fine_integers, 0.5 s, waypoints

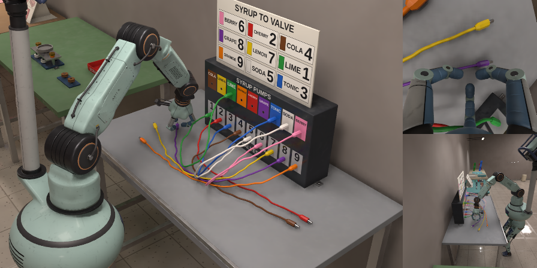R 532 276 48, 10 40 -91, 94 25 22, 26, tips 0 -22 133, 17 10 132, -18 10 132. Base. Camera -477 -1204 1101, 52 68 -52, 79 -61 0
53185,27616,4828,-17341,-23596,-5832,2557,0,-2166,13338,1745,994,13245,-1776,1045,13227,0,0,0

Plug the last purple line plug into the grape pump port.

54636,29583,7089,-20397,-20554,-8099,2943,0,-2265,13349,1943,1092,13257,-2081,1195,13273,-1,-4,0
